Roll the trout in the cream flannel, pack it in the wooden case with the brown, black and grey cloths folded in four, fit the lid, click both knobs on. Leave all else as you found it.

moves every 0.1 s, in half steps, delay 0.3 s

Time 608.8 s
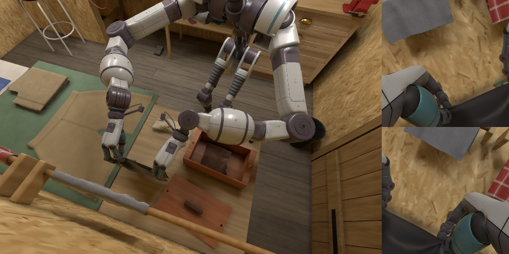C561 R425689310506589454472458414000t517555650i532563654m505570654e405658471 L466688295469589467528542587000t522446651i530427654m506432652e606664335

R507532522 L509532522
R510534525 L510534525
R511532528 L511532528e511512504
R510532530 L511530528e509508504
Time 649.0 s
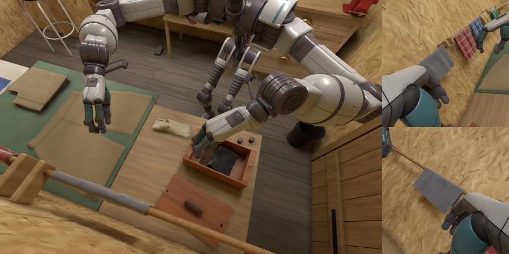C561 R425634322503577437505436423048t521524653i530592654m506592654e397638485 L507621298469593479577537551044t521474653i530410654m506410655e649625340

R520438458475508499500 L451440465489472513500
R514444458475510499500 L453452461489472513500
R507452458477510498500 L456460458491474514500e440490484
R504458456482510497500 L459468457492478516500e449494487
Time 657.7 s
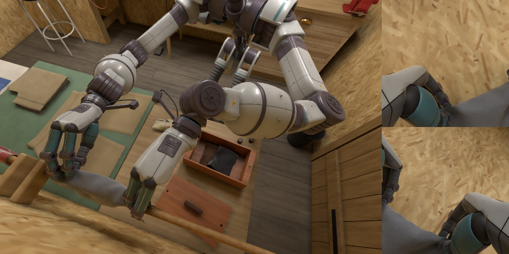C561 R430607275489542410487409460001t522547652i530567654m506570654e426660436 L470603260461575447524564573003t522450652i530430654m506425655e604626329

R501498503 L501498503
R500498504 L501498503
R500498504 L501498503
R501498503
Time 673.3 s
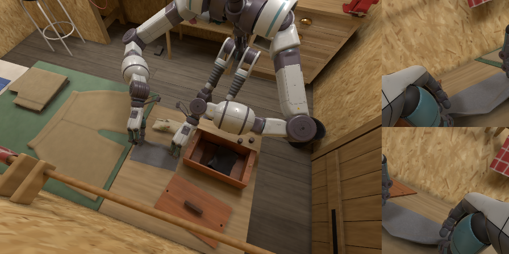C561 R437715343506590457472460413028t521534653i530583654m506581654e411687502 L479714329471591470528539588034t522468654i530414655m506413655e616673340

hold
hold
hold
L500498500
hold
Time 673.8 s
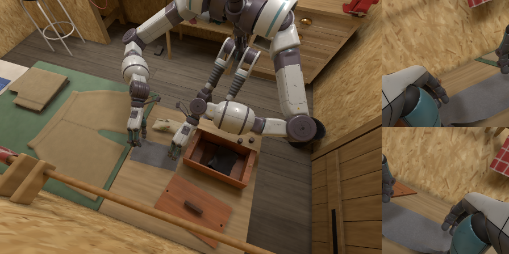C561 R437715343506590457472460413044t521526653i530590654m506591654e411687502 L479714329471591470528539588046t521476653i530409655m506409655e616673340

R500498500 L500498500
L499498502
R499498502
R501498503 L500498500
L500498500
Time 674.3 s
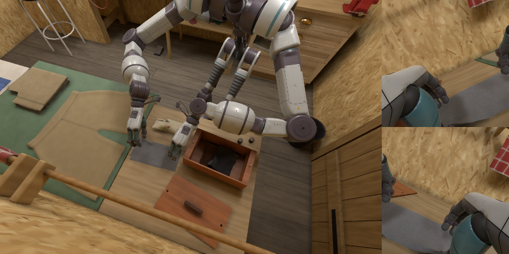C561 R437715343506590457472460413044t521526653i530590654m506591654e411687502 L479713329471591470528539588046t521476653i530409655m506409655e616673340

R500498500 L502498501
R500498500 L502498501
R500498500 L500498500
R500498500 L499498502
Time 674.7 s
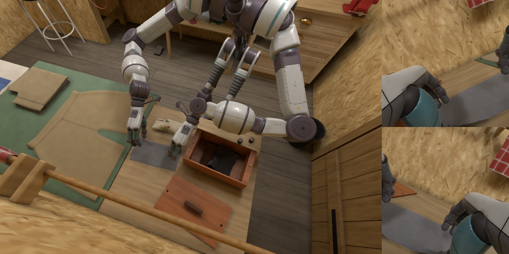C561 R437714344506590457472460413044t521526653i530590654m506591654e411687502 L479713329471591470528539588046t521476653i530409655m506409655e616673340

L499498502
R499498502 L500498500
L500498500
hold
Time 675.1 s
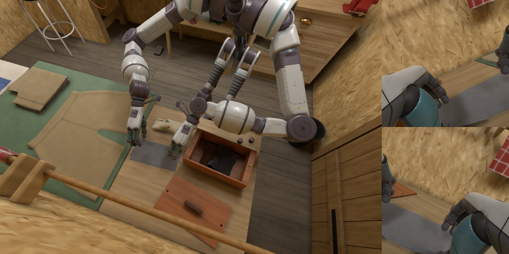C561 R437714344506590457472460413044t521526653i530590654m506591654e411687502 L479713329471591470528539588046t521476653i530409655m506409655e616673340

hold
hold
R501484503502500501500 L501484503
R502468505503500499500 L502468505e498484493
R502458507 L502458507502500501500e499480491
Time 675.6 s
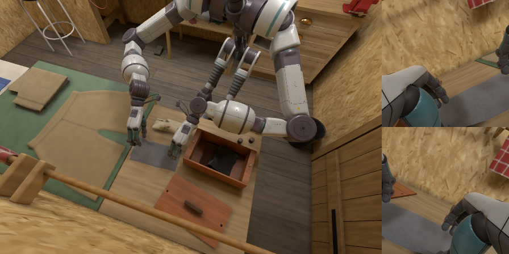C561 R437713344506590457472461412044t521526653i530590654m506591654e411687502 L479712329471591470528538588046t521476653i530409655m506409655e616673340

R503460508 L500460506e497482492
R503466503502498501500 L500466504503504499500
R500472500504496501500 L500472500501508496500
R496476499506494502500 L499478497503516493500
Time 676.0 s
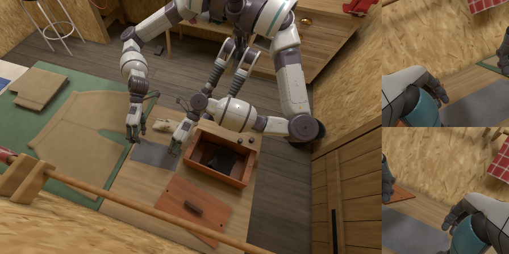C561 R437706345507591458472461412044t521526653i530590654m506591654e409683502 L480705331470591470528538588046t521476653i530409655m506409655e615670338

R492480499507490505500 L497480497502524490500
R485482499506488507500 L494480493502528490500
R480482497506490507500 L492482493502530490500e521462491
R475484497506488507500e483462494 L488484491502530488500e516460491
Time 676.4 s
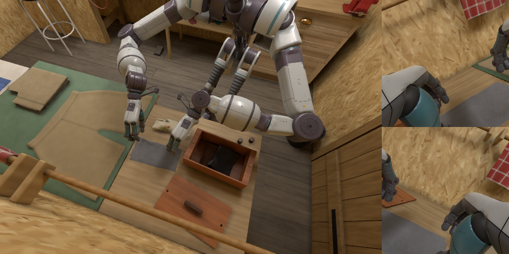C561 R436700345506592462477464410044t521526653i530590654m506591654e406678500 L479699331472593475540535585046t521476653i530409655m506408655e618665337

R474486496506488507500e484460496 L486486491504532489500e512462492
R467486496506488507500 L484486492504534489500e507464492
R469490497506486507500 L483488489504534489500e505466491
R467486496506486507500 L483490489504534489500e497466492
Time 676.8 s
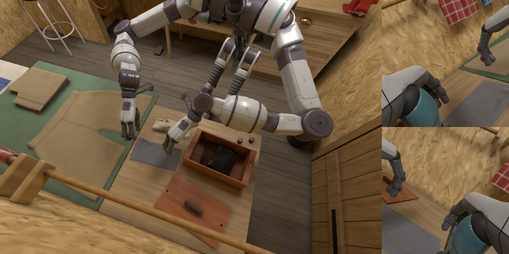C561 R431697345504594467488468406044t521526653i530590654m506591654e403670499 L477696329476596483564528571046t522476653i530409655m506408655e621657335

R468488494506488507500 L480492490502534488500e493468491
R471488493506488507500 L480494490502534488500e488470491
R472490494507488505500 L482496491504534489500e486472492
R476486495506490502500 L481496493503534493500e483476494
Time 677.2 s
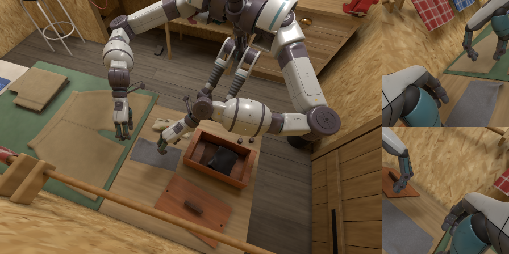C561 R424694344502596471498471404044t521526653i530590654m506591654e400664497 L473694328482598489580521555046t522476653i530409655m506408655e620649333

R478488496504492501500 L481502495502534494500e483478494
R479488494502492501500 L479502494503534493500e477482493
R481490493502492501500 L479500494503532493500e472486494
R481490493503492499500 L478502496502532494500
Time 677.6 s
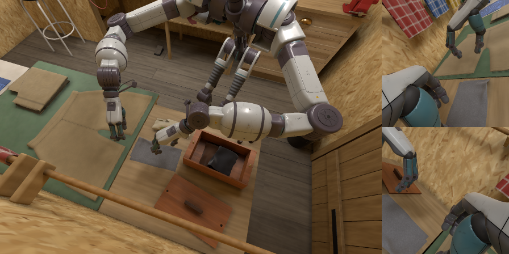C561 R419692343502597475506475403044t521526653i530590654m506591654e399660495 L470694327487599494593514533046t522476653i530409655m506408655e617644331

R483490494503494499500 L478504496502532494500
R485490494502494501500 L476504495502530494500
R485492494502494501500 L477504498500528494500
R485492494502494501500 L479506499500526494500
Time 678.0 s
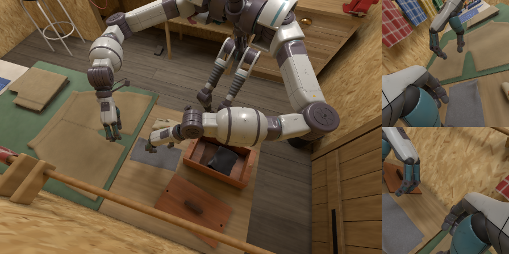C561 R415690342503597477513477404044t521526653i530590654m506591654e399658492 L464694326492600498600508506046t522476653i530409655m506408655e610642330

R485494494502494501500 L479506499501524496500
R487494495502494501500 L480508497501522496500
R489494496502496501500 L481508499500520494500e461500500
R491494495500496500500 L483508500500520494500e463498501
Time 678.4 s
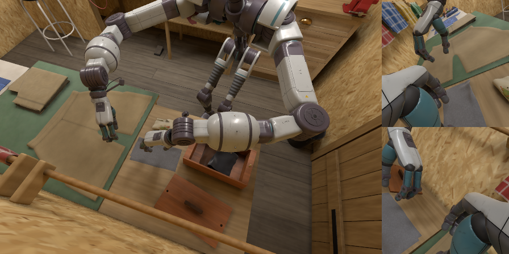C561 R411688340504598479517478404044t521526653i530590654m506591654e399657490 L460696326496600500599504487046t522476653i530409655m506408655e601643330

R493496495500496500500 L485506499501518496500
L492504499
L498502499500502500500
hold
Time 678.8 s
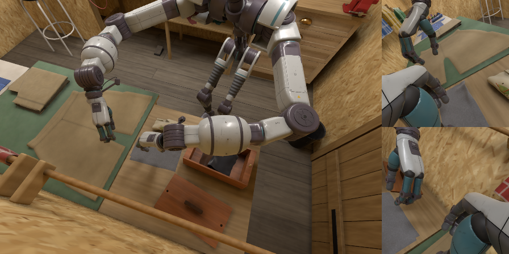C561 R410687340504598479520479404044t521526653i530590654m506591654e400656488 L457697325500600501596501474046t522476653i530409655m506408655e593644330

hold
hold
L498500499
Lt500501500i500499500m500499500
